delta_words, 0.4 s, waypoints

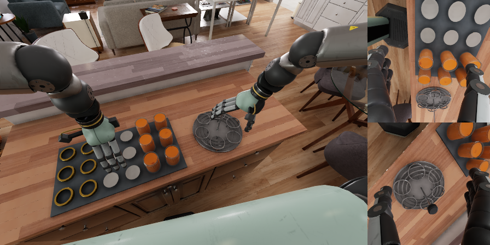R 184 469 356, -34 94 1, -90 -32 30, 126, tips 0 -75 145, 23 74 147, 0 74 147, -23 74 147. L -238 463 240, 0 100 0, -36 0 93, 126, tips 0 76 145, 23 -74 147, 0 -74 147, -23 -74 147. Base. Camera 734, 0 80 59, 100 0 0

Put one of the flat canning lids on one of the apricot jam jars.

R right 3 down 29 tipnear 4 cw 19 tipleft 18t500500500i500500500m500500500r500500500 L right 0i500500500m500500500r500500500 B500500500
